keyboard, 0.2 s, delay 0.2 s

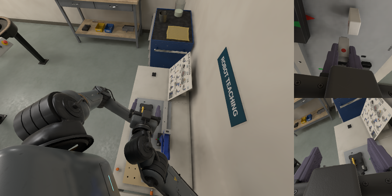R -1 478 221, 12 42 90, 96 20 -22, 94. L 5 956 208, 6 97 25, -98 1 20, 21. Base. Head 61 61. Camera 1783, 0 88 48, 100 0 0

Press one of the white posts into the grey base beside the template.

L> a16 r12 w41 q1 x21
